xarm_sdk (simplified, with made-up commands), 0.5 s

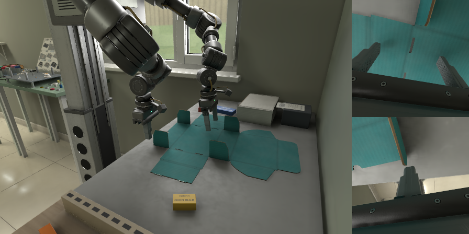R 257 -114 841, 0 1 -100, -7 -100 -1, 0. L 464 104 829, 15 -1 -99, -7 -100 0, 110. Base. Camera 625 -751 1224, -34 86 -39, 94 35 -3
right.set_servo_cartesian([257.4, -114.0, 841.5, -179.2, -0.1, -4.1])
right.set_gripper_position(0)
left.set_servo_cartesian([464.1, 104.1, 828.9, 179.9, -8.7, -4.0])
left.set_gripper_position(849)
base.move(0.0, 0.0, 0.0)

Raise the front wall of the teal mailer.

right.set_servo_cartesian([257.9, -111.4, 838.7, -179.6, 0.1, -4.1])
left.set_servo_cartesian([463.8, 103.2, 829.0, 179.9, -8.8, -4.0])
base.move(-0.1, 0.0, 0.0)
